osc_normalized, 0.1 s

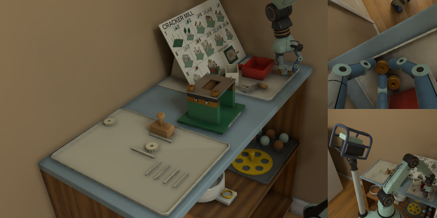R 207 -406 25, -21 2 -98, 97 15 -20, 25, tips 0 -21 147, 18 10 146, -18 10 146. Base. Camera 303 1030 713, 25 -82 -52, -97 -24 -9

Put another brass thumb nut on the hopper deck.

[-0.003, -0.002, -0.013, 0.000, 0.000, 0.000, 0.63, 0.000, 0.000, 0.000, 0.000, 0.000, 0.000, 0.000, 0.000, 0.000, 0.000, 0.000, 0.000]
